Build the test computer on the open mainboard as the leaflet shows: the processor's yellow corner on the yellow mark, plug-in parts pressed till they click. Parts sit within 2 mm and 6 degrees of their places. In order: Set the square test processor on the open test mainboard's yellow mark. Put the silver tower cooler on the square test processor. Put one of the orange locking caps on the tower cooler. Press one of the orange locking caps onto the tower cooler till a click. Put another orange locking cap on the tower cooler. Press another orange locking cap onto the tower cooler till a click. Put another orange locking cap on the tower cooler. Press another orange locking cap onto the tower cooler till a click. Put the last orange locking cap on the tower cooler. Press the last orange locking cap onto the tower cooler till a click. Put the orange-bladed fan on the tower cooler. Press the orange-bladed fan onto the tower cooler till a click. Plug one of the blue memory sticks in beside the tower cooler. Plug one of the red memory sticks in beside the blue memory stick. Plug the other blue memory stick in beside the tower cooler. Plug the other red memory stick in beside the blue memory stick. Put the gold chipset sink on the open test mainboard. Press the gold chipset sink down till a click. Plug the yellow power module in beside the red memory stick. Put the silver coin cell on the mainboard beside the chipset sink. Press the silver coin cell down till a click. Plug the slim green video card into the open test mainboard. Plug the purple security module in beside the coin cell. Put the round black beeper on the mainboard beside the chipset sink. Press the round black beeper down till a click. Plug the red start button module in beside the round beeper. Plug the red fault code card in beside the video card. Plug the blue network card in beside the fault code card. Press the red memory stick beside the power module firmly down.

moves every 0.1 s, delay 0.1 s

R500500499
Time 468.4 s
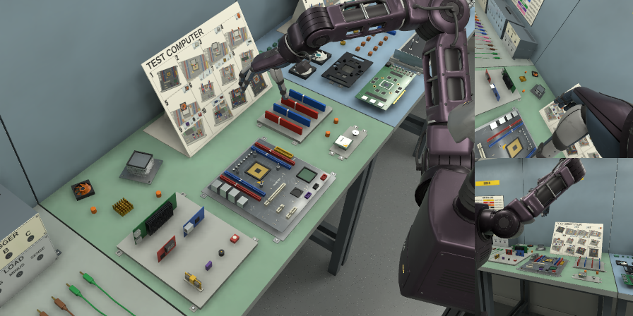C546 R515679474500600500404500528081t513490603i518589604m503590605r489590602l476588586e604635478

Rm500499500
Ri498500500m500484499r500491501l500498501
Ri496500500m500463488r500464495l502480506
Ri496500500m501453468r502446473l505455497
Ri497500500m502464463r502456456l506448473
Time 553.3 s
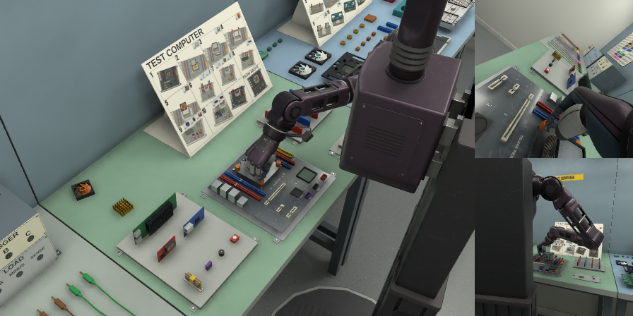C546 R516748472500600500428500430000t513531604i514546605m505536561r492534553l482533548e591706517

R500475499r500500501l500500501
R500479499
R499486499
hold
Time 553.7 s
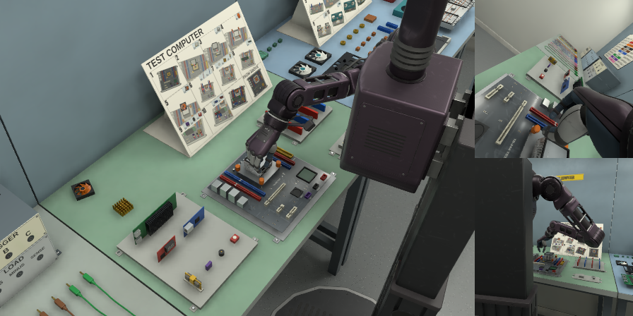C546 R516738472500600500428500430007t513525604i513553605m505537562r492534555l482533550e589704520

hold
hold
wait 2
B500501505
B501501513
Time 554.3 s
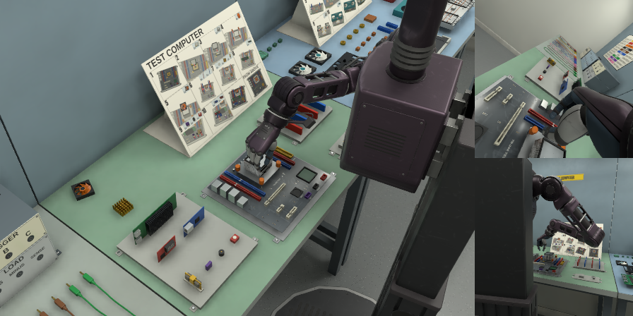C546 R516737472500600500428500430007t513525604i513553605m505537562r492534555l482533550e589703520

B502502523
B503503532
B504505542
B504506550
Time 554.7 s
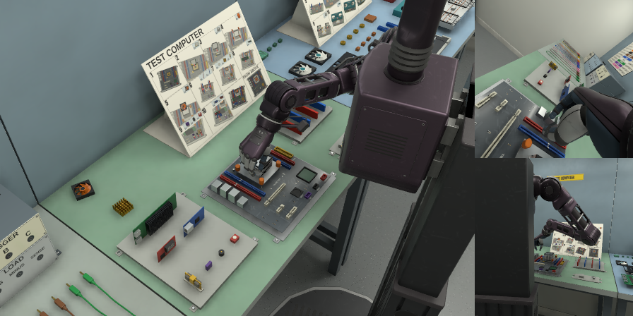C546 R511737466500600500434500425007t513525604i513553605m505537562r492534555l482533550e582703520

B504506557
B505507563
B506507568
B506508572
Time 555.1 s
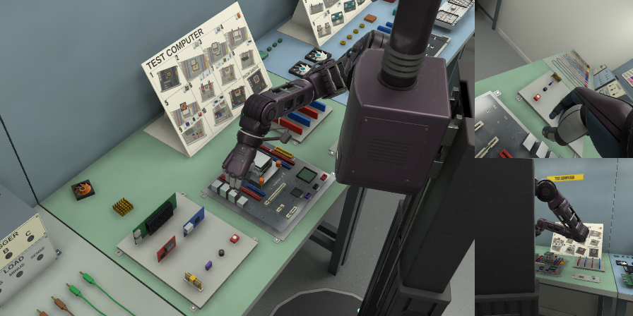C546 R501737450500600500448500414007t513525604i513553605m505537562r492534555l482533550e562703517

B506508576
B506509579
B506509580
B506509582
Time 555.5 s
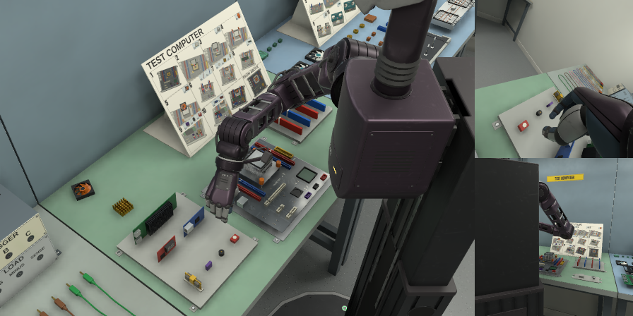C546 R493737428500600500470500405007t513525604i513553605m505537562r492534555l482533550e537703507

B506509580
B506508578
B506508573
B506507569
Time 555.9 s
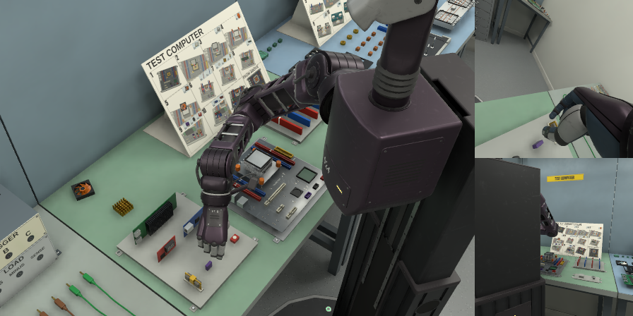C546 R490737404500600500494500400007t513525604i513553605m505537562r492534555l482533550e513703491

B505507564
B505506558
B504506550
B504505544
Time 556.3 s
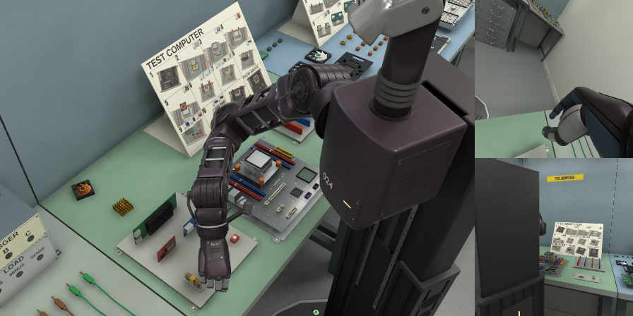C546 R491737385500600500513500401007t513525604i513553605m505537562r492534555l482533550e498703474

B503504535
B502502525
B501501516
hold
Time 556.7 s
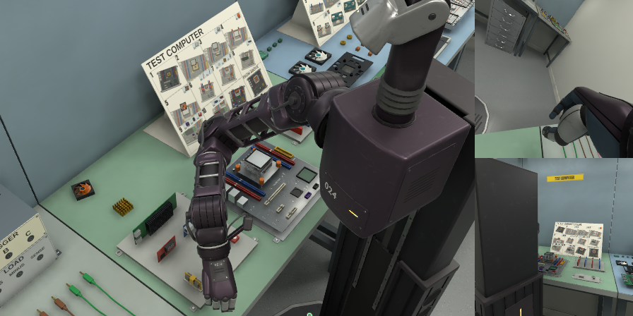C546 R493737375500600500522500402007t513525604i513553605m505537562r492534555l482533550e490703463

hold
hold
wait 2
Rt500499501i500502501m500500501
Rt500492502i500510502m500501508
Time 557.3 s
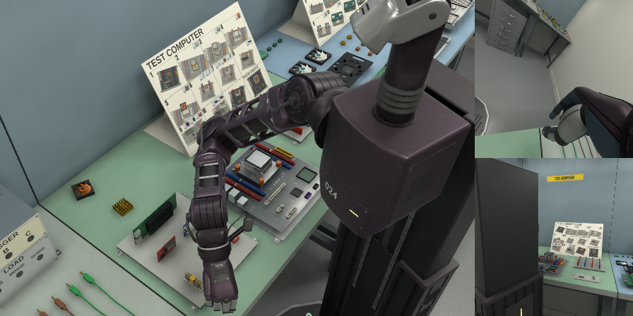C546 R494737375500600500523500403007t513525604i513553605m505537562r492534555l482533550e490703462

Rt500480502i502521502m499510528
Rt500471499i505529499m498534539
Rt500472497i505526497m500546533
Ri505516497m501539516
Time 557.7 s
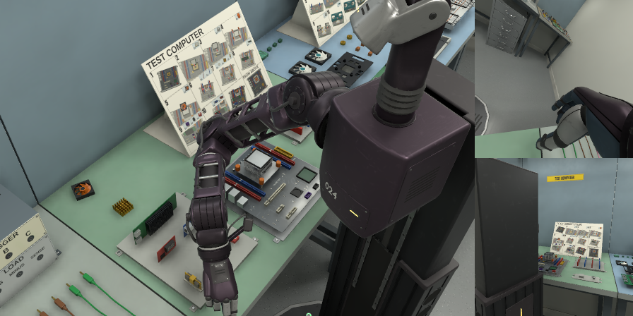C546 R494737375500600500523500403038t513508606i515573608m504545589r492534555l482533550e490703462

Rm502525503
Rm501512499
Rm500506500
hold
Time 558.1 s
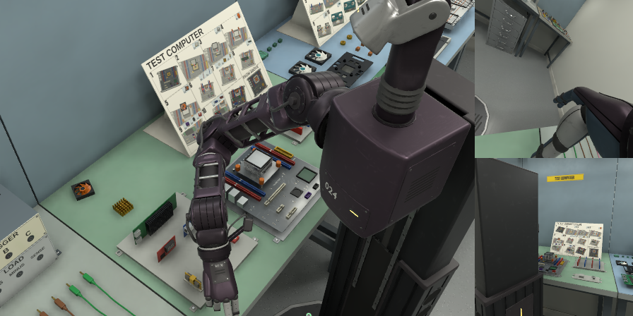C546 R494737375500600500523500403081t512490603i520589604m505587605r492534555l482533550e490703462

hold
R489500511500506500500t500509501i500492501m500491500
R477501524500513499500i500490501m500489500
R466501536500521498500t500508501i500494501
R460501542500528497500t500504500i500497500
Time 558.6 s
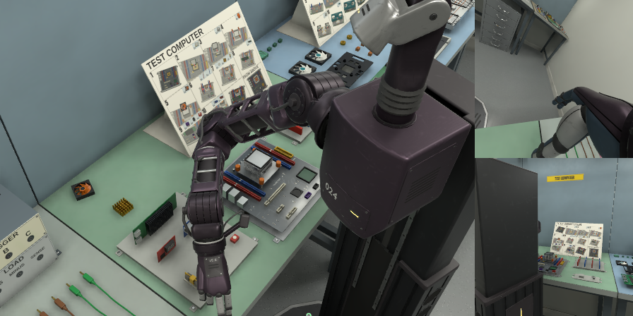C546 R491737378500600500517500401078t513494604i520584606m505585606r492534555l482533550e490700468

R456501546500534497500t500506501
R454501548500537497500t500501500
R453501547499539497500
R455502545499540497500e516480524
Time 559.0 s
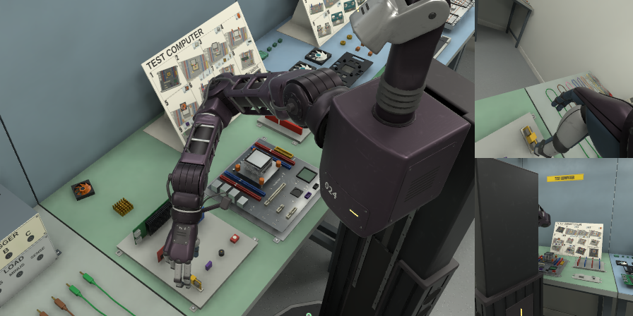C546 R474737396504600499475500403065t513502605i519579606m505579606r492534555l482533550e494687485

R457502544498541497500e518490517
R458502545498542498500e520499512
R458501544498542498500e520509506
R459502543497542498500e519518500
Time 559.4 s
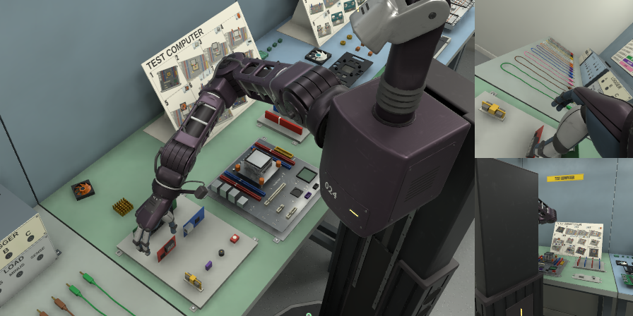C546 R455738415507599493427500432066t513500604i519579606m505579606r492534555l482533550e501681493

R459502543497542499500
R459502544497542500500
R459502543497542500500
R459502544497543500500
